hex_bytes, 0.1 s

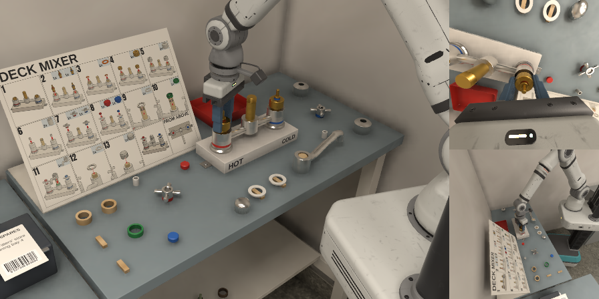R 22 622 1019, 0 100 0, -49 0 -87, 36. Camera 725, 2 57 82, 100 -4 0

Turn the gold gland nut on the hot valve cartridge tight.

800800800800800800888
